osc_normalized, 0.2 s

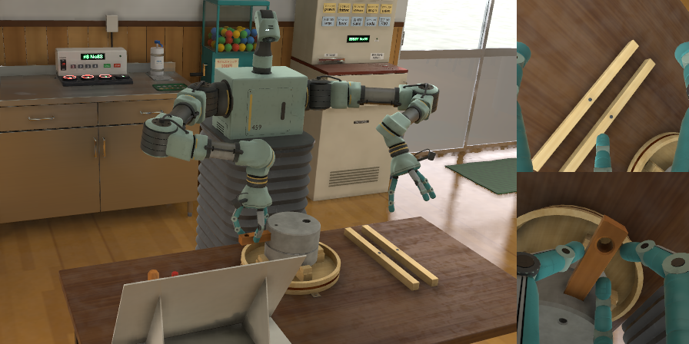R 445 -193 131, 6 -4 -100, -100 2 -6, 42, tips 0 -30 147, 24 14 146, -25 15 147. L 503 337 200, 56 15 -82, 81 -29 50, 142, tips 0 82 146, 71 -41 147, -71 -41 147. Base. Camera 1941 -907 958, -84 40 -36, 41 91 7

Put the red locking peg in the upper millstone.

[0.002, -0.035, 0.128, -0.010, -0.039, -0.001, 0.49, 0.000, 0.030, 0.000, -0.017, -0.012, 0.008, 0.022, -0.018, 0.004, 0.000, 0.000, 0.000, 0.000, 0.000, 0.000, -1.00, 0.000, 0.000, 0.000, 0.000, 0.000, 0.000, 0.000, 0.000, 0.000, 0.000, 0.000, 0.000]
